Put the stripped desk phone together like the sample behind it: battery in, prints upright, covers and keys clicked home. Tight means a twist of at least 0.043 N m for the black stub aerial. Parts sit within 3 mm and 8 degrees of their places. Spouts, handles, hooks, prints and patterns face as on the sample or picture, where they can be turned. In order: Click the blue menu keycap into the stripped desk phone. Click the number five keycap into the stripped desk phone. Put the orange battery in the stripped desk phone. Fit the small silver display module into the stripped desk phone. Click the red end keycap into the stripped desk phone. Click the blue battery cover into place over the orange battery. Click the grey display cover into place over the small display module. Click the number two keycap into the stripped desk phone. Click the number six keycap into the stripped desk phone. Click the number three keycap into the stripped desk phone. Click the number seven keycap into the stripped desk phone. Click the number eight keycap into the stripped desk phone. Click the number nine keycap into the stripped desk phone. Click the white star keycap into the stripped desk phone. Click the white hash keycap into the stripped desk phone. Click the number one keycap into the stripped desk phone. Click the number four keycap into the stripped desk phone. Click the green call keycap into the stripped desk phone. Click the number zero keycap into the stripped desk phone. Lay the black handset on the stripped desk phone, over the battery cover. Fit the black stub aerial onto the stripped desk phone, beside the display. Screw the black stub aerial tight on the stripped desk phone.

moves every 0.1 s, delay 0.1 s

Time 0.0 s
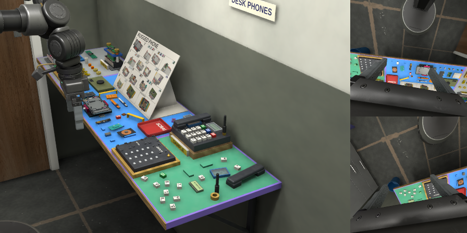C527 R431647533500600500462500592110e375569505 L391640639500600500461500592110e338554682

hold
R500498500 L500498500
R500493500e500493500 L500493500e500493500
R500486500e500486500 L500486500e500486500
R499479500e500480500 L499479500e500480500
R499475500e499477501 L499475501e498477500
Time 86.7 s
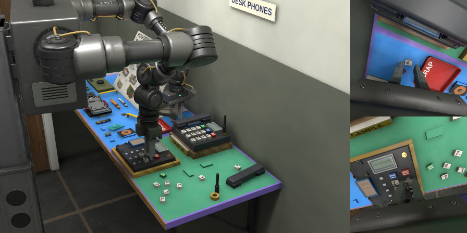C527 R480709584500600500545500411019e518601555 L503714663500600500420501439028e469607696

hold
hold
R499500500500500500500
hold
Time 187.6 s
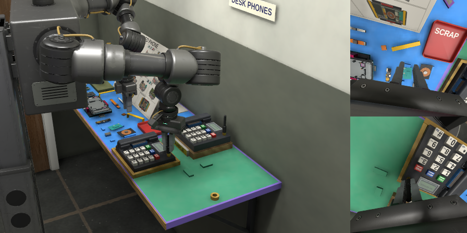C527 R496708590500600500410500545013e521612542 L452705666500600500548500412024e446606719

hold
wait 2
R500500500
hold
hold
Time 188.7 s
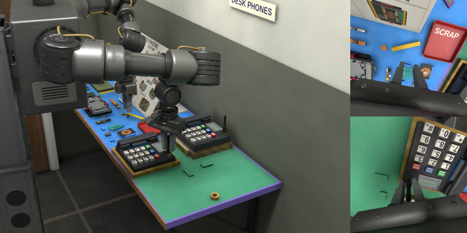C527 R496708591500600500416500555022e521613542 L452705666500600500548500412024e446606719

R500500500500491500500
R500501500500469500500
R500502500500449500500
R499502500500440500500e500489506
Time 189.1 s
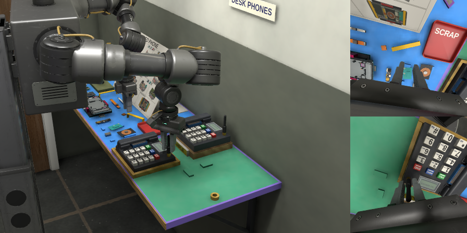C527 R496708591500600500408500539022e521612543 L452705666500600500548500412024e446606719

R499501500500443500500
R500499500500458500500
R500500500500472500500
R500500500500479500500
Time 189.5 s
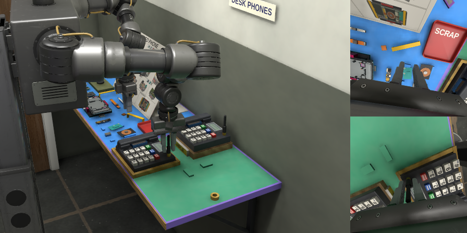C527 R495708591500600500406500466022e521608545 L452705666500600500548500412024e446606719

R500500500500480500500
R500499500500480500500
R500500500500474500500e499491506
R500500500500459500500
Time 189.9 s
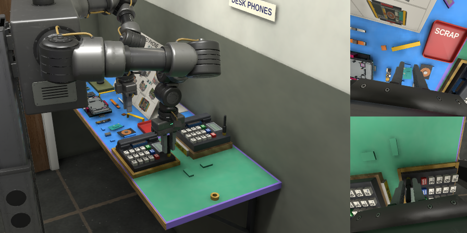C527 R496708591500600500420500440022e521607545 L452705666500600500548500412024e446606719

R500500499500445500500
R500500499500438500500
R500500500500437500500
R500500500500437500500
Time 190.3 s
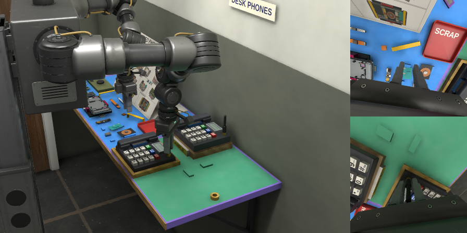C527 R495708591500600500476500403022e520603548 L452705666500600500548500412024e446606719

R500499500500438500500e499495503
R499500500500438500500
R500500500500437500500e499499502
R500500500500437500500e500500500 Le500500501
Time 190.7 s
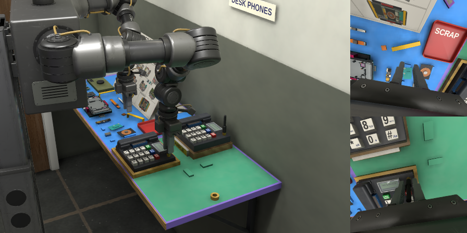C527 R495708591500600500568500427022e520600550 L452705666500600500548500412024e446606719

R500499500500438500500
R500499500500438500500e501501498 Le500500499
R500500499500437500500
R500501499500438500500e501502498 Le500500500
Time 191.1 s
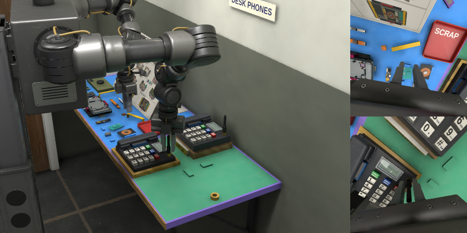C527 R495708591500600500600500495022e520600550 L452705666500600500548500412024e446606719

R500500500500442500500
R500500500500454500500
R500499500500468500479
R499500500500484500500
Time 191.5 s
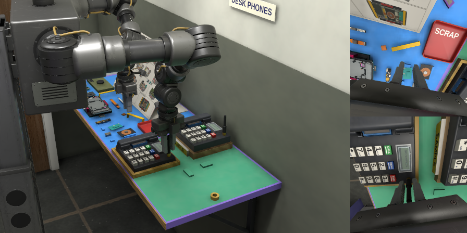C527 R496708591501600500574499567022e520599551 L452705666500600500548500412024e446606719

hold
hold
R500500500500509500500
R500501500500532500500
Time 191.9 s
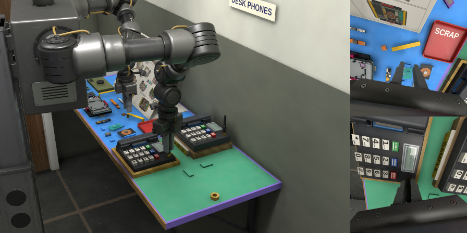C527 R495708591500600500564499577013e520598551 L452705666500600500548500412024e446606719

R500501500500552500500
R500501499500561500500
R500501499500562500500
R500501499500563500500
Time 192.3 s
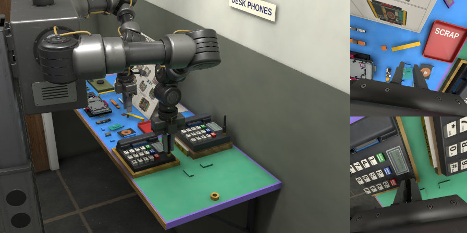C527 R496708591500600500596500528013e520602549 L452705666500600500548500412024e446606719

R500501500500563500500
R499501500500564500500
R499501500500563500500e500512495
R499501500500563500500
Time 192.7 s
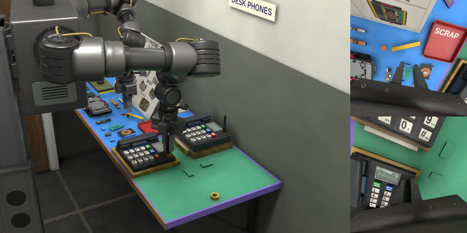C527 R496708591500600500583500444013e521608545 L452705666500600500548500412024e446606719

R499501500500556500500
R499501500500542500500
R499501500500529500500
R499501500500522500500
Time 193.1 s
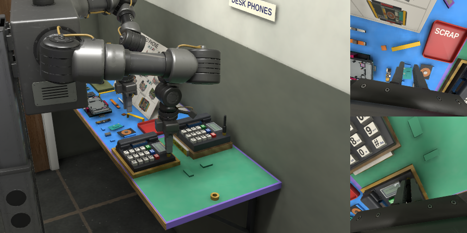C527 R496708590500600500521500402013e521612543 L452705666500600500548500412024e446606719

R499501500500521500500
R499501500500521500500
R499501501500527500500e500499501
R499501501500541499500e500495504
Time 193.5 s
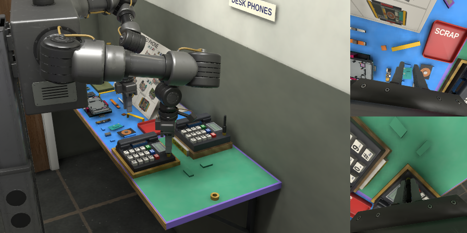C527 R496708590500600500491500400013e521614542 L452705666500600500548500412024e446606719

R499501501500555499500
R499501501500561500500e500501500
R499501501500562500500e500498502
R499501501500562500500
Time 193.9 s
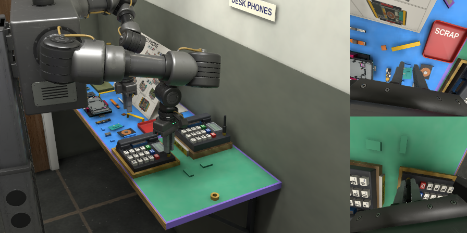C527 R496708590500600500429500429013e521614542 L452705666500600500548500412024e446606719

R499501501501562500500e500501499
R499501501501563500500e499498503
R500501501500558500500
R500501501500547500500
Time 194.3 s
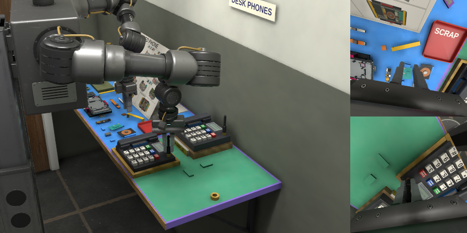C527 R496708590500600500400500508013e521613543 L452705666500600500548500412024e446606719

R500501501500532500500
R500501501500516500500
hold
hold
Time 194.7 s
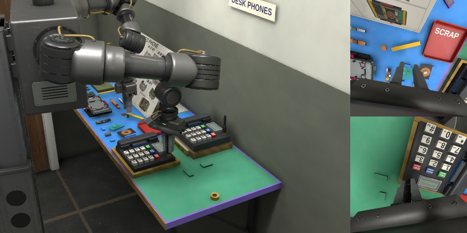C527 R495708590500600500416500555013e521615542 L452705666500600500548500412024e446606719

R500501501500500499510
R500501501500500499509
hold
hold
